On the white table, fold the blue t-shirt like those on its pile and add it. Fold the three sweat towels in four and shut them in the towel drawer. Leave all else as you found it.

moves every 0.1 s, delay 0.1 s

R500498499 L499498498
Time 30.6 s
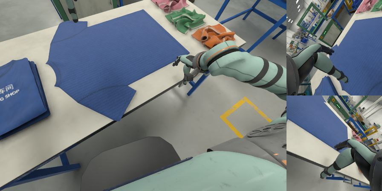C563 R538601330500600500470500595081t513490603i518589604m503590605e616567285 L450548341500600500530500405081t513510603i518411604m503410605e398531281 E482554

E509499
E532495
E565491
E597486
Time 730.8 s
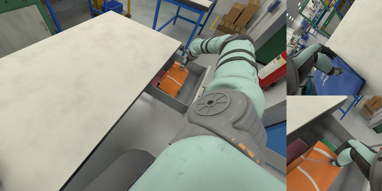C555 R579639410471593476550536579004t506526605i515541605m504544607e577551338 L391577257500600500568500426040t513487604i518435605m503434605e378558175 E457549

R506510507505501498500
R504512505505501498500
R503513504504500498500
R503514503504500497500
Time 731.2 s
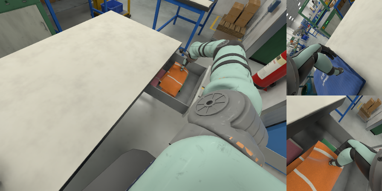C555 R582644413473595481551530581004t506526605i515541605m504544607e575557338 L391577257500600500568500426040t513487604i518435605m503434605e378558175 E457549

R502514502504500497500
R501513501503500498500
R501511500503500498500
R501508500
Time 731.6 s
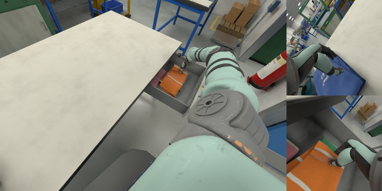C555 R583651414476596486552525582004t507527605i515541605m504544607e572564339 L391577257500600500568500426040t513487604i518435605m503434605e378558175 E457549

R501505500502500499500
hold
hold
hold
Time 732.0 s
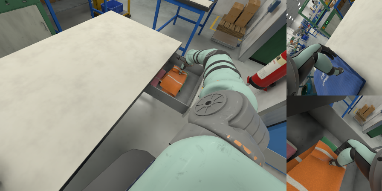C555 R583654415478597488552523582004t507527605i515541605m504544607e571567339 L391577257500600500568500426040t513487604i518435605m503434605e378558175 E457549

hold
R500498500501500500500
R502498502502500499500
R503498503503500498500
R503498504504500498500
R504498506505500497500
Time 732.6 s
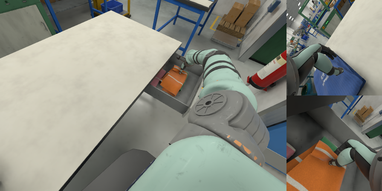C555 R584654416479597490552520583004t507527605i515541605m504544607e571567339 L391577257500600500568500426040t513487604i518435605m503434605e378558175 E457549

R505497507505500497500
R506497507505500497500
R505498507505500497500
R504498506505500497500
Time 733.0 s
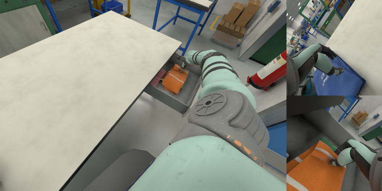C555 R586653420483599497553512584004t507527605i515541605m504544607e570570339 L391577257500600500568500426040t513487604i518435605m503434605e378558175 E457549

R505497505505501497500
R504498504504500498500t508526491
R502498503503500498500
hold
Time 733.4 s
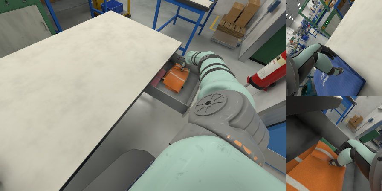C555 R588653423487599503553505584004t507527605i515542605m504545607e568572339 L391577257500600500568500426040t513487604i518435605m503434605e378558175 E457549

hold
Ri501487494
hold
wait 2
R500495498499500501500
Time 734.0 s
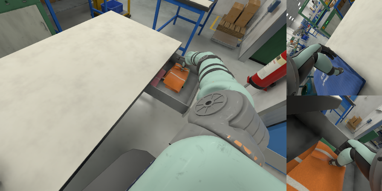C555 R588653423488599504554503584004t507527605i516541605m504545607e568572339 L391577257500600500568500426040t513487604i518435605m503434605e378558175 E457549

R499491497498500501500
R498486496498500501500
R497483494497500502500
R497480493496500502500
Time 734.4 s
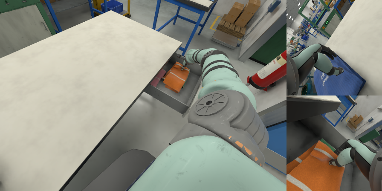C555 R587649422486599500554508584004t507527605i516541605m504545607e571565339 L391577257500600500568500426040t513487604i518435605m503434605e378558175 E457549

R496479493495500503500e505477502
R495479492494499503500
R495479491495499502500
R495479491495500502500
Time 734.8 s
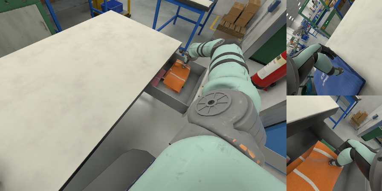C555 R586641419483598493553515584004t507527605i516541605m504544607e573557340 L391577257500600500568500426040t513487604i518435605m503434605e378558175 E457549

R495479490495500502500
R494480489496500502500
R493481489496500502500
R493481489496499502500
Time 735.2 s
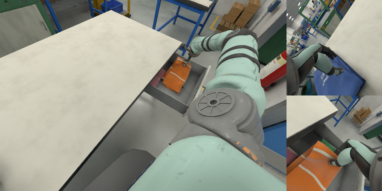C555 R583632414480597486553522582004t507526605i516541605m504544607e577545338 L391577257500600500568500426040t513487604i518435605m503434605e378558175 E457549

R493481489496499501500
R493482488496500501500
R493482487496500502500
R492482487496499502500
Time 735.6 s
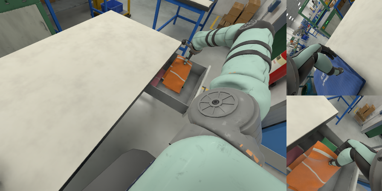C555 R580626410479596481552527581004t507526605i516541605m504544607e580540335 L391577257500600500568500426040t513487604i518435605m503434605e378558175 E457549

R492483487496499501500
R492484487496499501500
R492485486497499501500
R492485485497499500500
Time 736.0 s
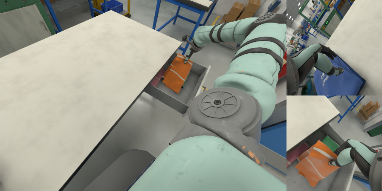C555 R577619404478595476550532580004t507526605i516540605m504544606e583534332 L391577257500600500568500426040t513487604i518435605m503434605e378558175 E457549

R491485485497498500500
R491485485498498501500
R492485485497498501500
R493485485
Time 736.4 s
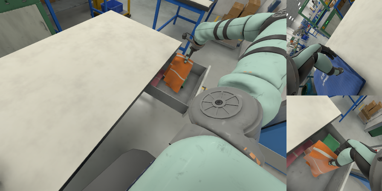C555 R573614398478594473548535580004t507526605i516540605m504544606e586529328 L391577257500600500568500426040t513487604i518435605m503434605e378558175 E457549

R493484486498498500500
R493484487498496500500
R494483487499495500500
R495482486499494499500
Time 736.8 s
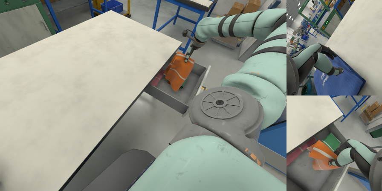C555 R570607392480593469544537582004t507526606i516540605m504544606e589525323 L391577257500600500568500426040t513487604i518435605m503434605e378558175 E457549

R496483486499494499500
R496482487499495500500
R497482487499495500500
R498483487499495499500
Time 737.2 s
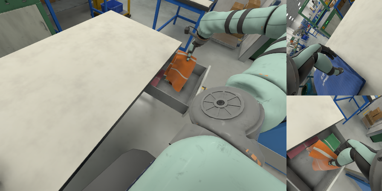C555 R568600387483593467538537585004t507526606i516540605m504544606e592521318 L391577257500600500568500426040t513487604i518435605m503434605e378558175 E457549

R498485489499496499500
R499487492499497500500
R500490494499497500500e504501496
R500495496
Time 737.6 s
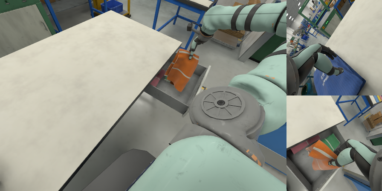C555 R568595383487593465533537587004t507526606i516541605m504544606e594518314 L391577257500600500568500426040t513487604i518435605m503434605e378558175 E457549

hold
hold
hold
hold
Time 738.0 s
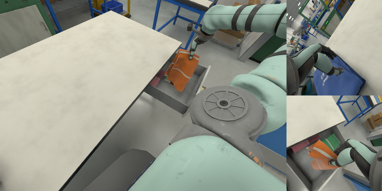C555 R567595382487593465532537587004t507526606i516540605m504544606e595519313 L391577257500600500568500426040t513487604i518435605m503434605e378558175 E457549

hold
hold
hold
hold
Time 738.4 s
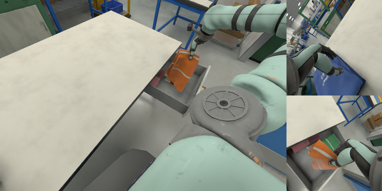C555 R567595382487593465532537587004t507526606i516540605m504544606e595519313 L391577257500600500568500426040t513487604i518435605m503434605e378558175 E457549

hold
hold
hold
hold
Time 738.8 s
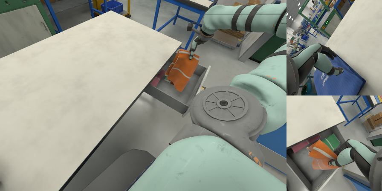C555 R567595382487593465532537587004t507526606i516541605m504544606e595519313 L391577257500600500568500426040t513487604i518435605m503434605e378558175 E457549

hold
hold
hold
hold
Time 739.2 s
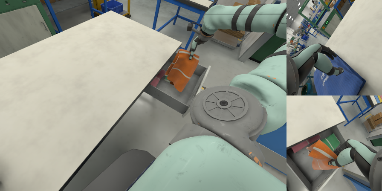C555 R567595382487593465532537587004t507526606i516541605m504544606e595519313 L391577257500600500568500426040t513487604i518435605m503434605e378558175 E457549

hold
hold
hold
hold
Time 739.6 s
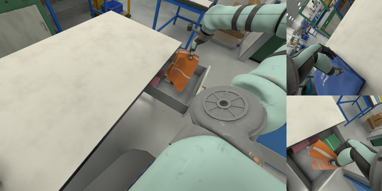C555 R567595382487593465532537587004t507526606i516541605m504544606e595519313 L391577257500600500568500426040t513487604i518435605m503434605e378558175 E457549

hold
hold
R500496497500498500500
R501494495499495500500
R502492492498492500500
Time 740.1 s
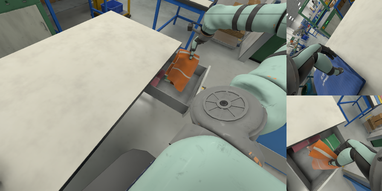C555 R567594382488593464530538588004t508526606i516541605m504544606e595519313 L391577257500600500568500426040t513487604i518435605m503434605e378558175 E457549

R503490490498490501500
R504489489497489501500
R505489489497488500500t507528490
R506490488497487500500
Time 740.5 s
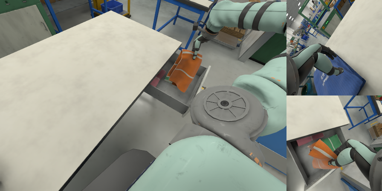C555 R569590378493591459516541590004t508526606i516541605m504544606e597518310 L391577257500600500568500426040t513487604i518435605m503434605e378558175 E457549

R506490488496487500500
R507491488496487500500
R508492488497486500500
R508493488497486500500
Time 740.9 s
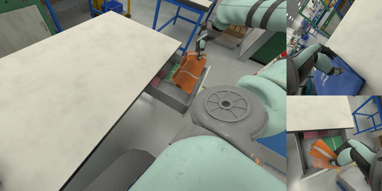C555 R572587373502589455497545589004t509526606i516541605m504543606e598517306 L391577257500600500568500426040t513487604i518435605m503434605e378558175 E457549

R508494488497487500500
R509495489497488500500
R510496489496487500500
R511497489496487500500e504504495
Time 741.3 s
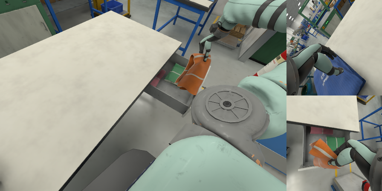C555 R576585368512587452480549585004t509525606i516541605m504543606e600517303 L391577257500600500568500426040t513487604i518435605m503434605e377558175 E457549

R512498488497487499500e504504495
R512499488497487498500e503502495
R513499487496487498500
R515498487496487498500
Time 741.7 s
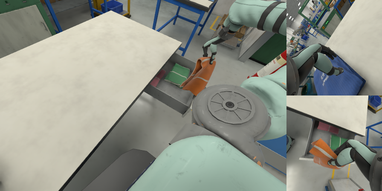C555 R582585363524584452464554576004t510525606i516541605m504543606e602518300 L391577257500600500568500426040t513487604i518435605m503434605e377558175 E457549

R515498487497487498500
R515499487497487498500
R515499487496487497500
R514498488497487497500
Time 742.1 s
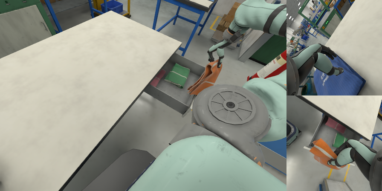C555 R589585358536581454451559565004t510525606i516541605m504543606e603518296 L391577257500600500568500426040t513487604i518435605m503434605e377558175 E457549

R514499488497488498500
R514502489497489499500
R514507489499490499500e504506493
R513514490500492499500e505508493
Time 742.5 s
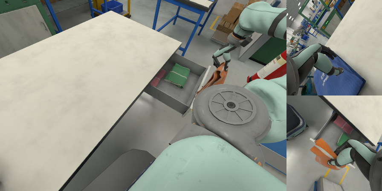C555 R596586353546578458442562552004t511525606i516541605m504543606e604519293 L391577257500600500568500426040t513487604i518435605m503434605e377558175 E457549

R511519491500493499500e504508496
R507519494500494500500
R502516498501495501500
R494512502501496502500
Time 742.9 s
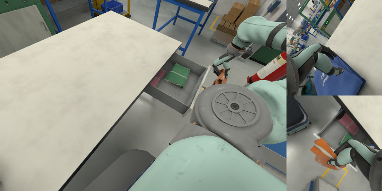C555 R600595351550578463437562546004t511525606i516541605m504543606e606522291 L391577257500600500568500426040t513487604i518435605m503434605e377558175 E457549

R487509506502498502500
R482508510502499503500
R479508512502499503500
R478508513502499502500
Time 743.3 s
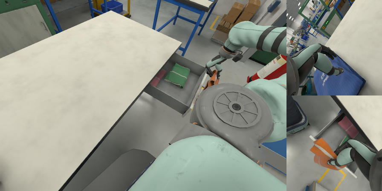C555 R594600355548581466433559545004t511525606i516541605m504543606e605523294 L391577257500600500568500426040t513487604i518435605m503434605e377558175 E457549

R479508512502499503500
R481509511502499503500e497507514
R483509510503499503500e497507512
R484510509503499504500
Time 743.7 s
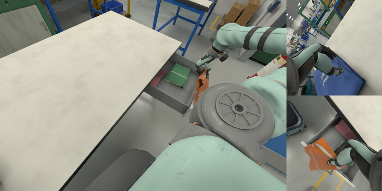C555 R585605361546583469430555546004t511525606i516541605m504543606e603525302 L391577257500600500568500426040t513487604i518435605m503434605e377558175 E457549

R484510509502499504500
R484510509502499503500
R484511508503500503500
R485510508503500504500
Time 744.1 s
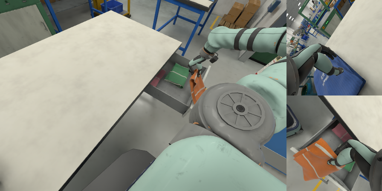C555 R577611365542586473427550547004t511526606i516542605m504543606e601526308 L391577257500600500568500426040t513487604i518435605m503434605e377558175 E457549

R488509507502499503500
R491507505502499502500
R493504503
R496501501501500501500
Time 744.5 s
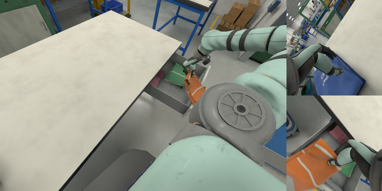C555 R572615368539589475425546548004t511526606i516542605m504543606e598527313 L391577257500600500568500426040t513487604i518435605m503434605e378558175 E457549

R499499499
hold
hold
hold
hold
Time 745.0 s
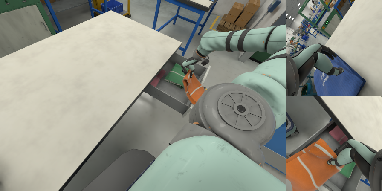C555 R572616369538589476425546548004t511526606i516542605m504543606e598527313 L391577257500600500568500426040t513487604i518435605m503434605e377558175 E457549

R498500500501500501500
R497503501501500502500
R495505503501500502500
R494507504502500502500
R493509504502500503500
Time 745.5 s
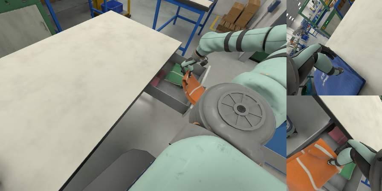C555 R570618370536590477424543548004t511526606i516542605m504543606e596527316 L391577257500600500568500426040t513487604i518435605m503434605e377558175 E457549

R492510505503500504500
R492510505503500504500e490498512
R492510504502500504500
R492511504502500503500
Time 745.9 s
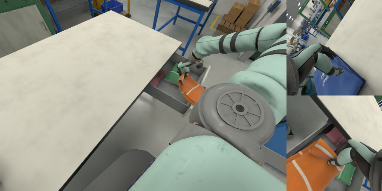C555 R567623372532593480422538550004t511526606i516542605m504543606e593527319 L391577257500600500568500426040t513487604i518435605m503434605e377558175 E457549

R492511505503500503500
R493511504503500504500
R493511504503500504500
R493511504503500503500
